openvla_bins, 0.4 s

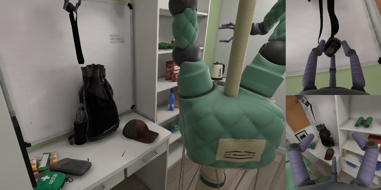R 495 -408 1058, -97 -1 24, 18 -68 71, 102. L -385 -465 861, -54 59 61, -33 51 -79, 51. Camera 706, 0 -94 -34

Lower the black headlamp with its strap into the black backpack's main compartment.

128 128 128 128 128 128 255 140 113 166 125 132 134 104
